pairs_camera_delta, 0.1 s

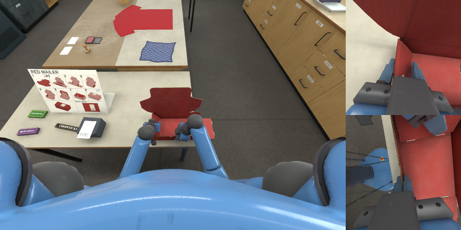R 27 139 767, -34 47 81, -3 -87 49, 7. L -115 55 826, 7 -15 99, 100 1 -7, 47. Base. Head 0 60. Camera 1583, 0 -50 -87

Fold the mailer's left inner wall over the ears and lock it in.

R: position x=-1 y=+2 z=+4 rotation rx=-0.3 ry=-0.3 rz=-0.5 grip=-7 | L: position x=+0 y=+7 z=+7 rotation rx=-6.5 ry=-3.1 rz=-0.7 grip=-7 | base forward=+0 left=+0 turn_left=+0.0
